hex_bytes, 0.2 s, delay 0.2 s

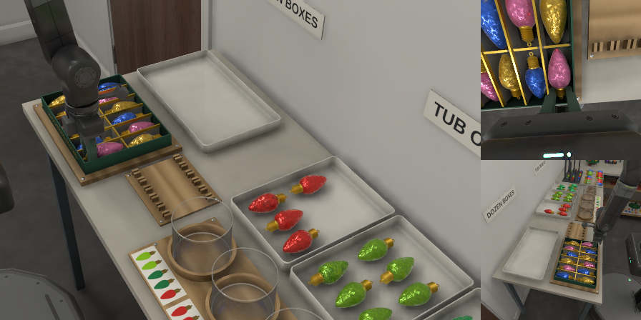R -300 918 1059, 0 100 0, 53 0 -85, 19. Base. Camera 1722, 3 66 75, 100 -4 0

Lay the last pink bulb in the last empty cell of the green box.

8028068167FF7FD80ECBD800800800
